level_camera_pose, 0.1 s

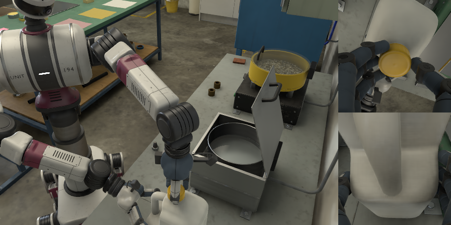R -33 774 498, 84 41 -37, -40 0 -92, 111, tips 0 -66 145, 23 64 146, 0 63 146, -23 61 147. L 15 616 476, 0 100 1, -11 1 -99, 42, tips 0 30 145, 23 -16 147, 0 -29 147, -23 -19 147. Camera 892, 0 60 80, 100 1 0
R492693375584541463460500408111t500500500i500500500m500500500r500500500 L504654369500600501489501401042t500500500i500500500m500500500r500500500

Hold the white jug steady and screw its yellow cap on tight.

R492693375584541463460500408096t500517503i500491502m500491501r500490501 L504654369500600500489500401027t500477493i500511496m500512498r500515495
